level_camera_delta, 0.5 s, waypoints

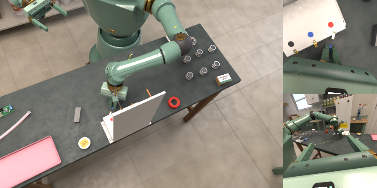R -288 803 682, 83 7 -55, -54 -10 -83, 110. L -24 993 365, -6 92 -38, -98 1 19, 9. Camera 1008, 10 91 40, 99 -11 0

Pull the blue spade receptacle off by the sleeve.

R500500500 L501500501500500500519
